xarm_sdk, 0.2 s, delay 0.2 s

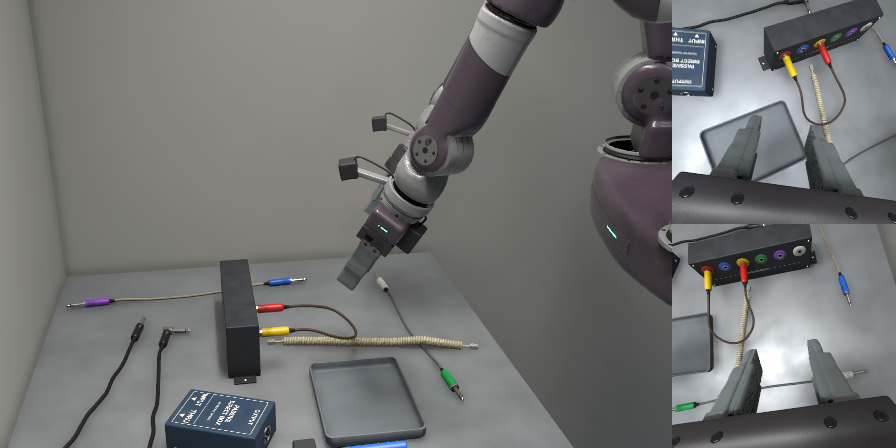R 483 -176 188, 53 20 -82, 32 -95 -2, 49. L 495 77 198, 49 -17 -86, -27 -96 4, 47. Base. Camera 403 1055 653, 11 -92 -37, -99 -12 0
right.set_servo_cartesian([483.1, -175.6, 187.6, -178.3, -34.5, 17.5])
right.set_gripper_position(443)
left.set_servo_cartesian([494.6, 76.8, 198.4, 177.1, -31.1, -14.2])
left.set_gripper_position(424)
base.move(0.0, 0.0, 0.0)

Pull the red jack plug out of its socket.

right.set_servo_cartesian([497.8, -161.3, 179.9, -178.5, -35.7, 17.5])
left.set_servo_cartesian([503.5, 78.3, 184.8, 178.3, -31.3, -5.8])
base.move(0.0, -0.2, 0.0)
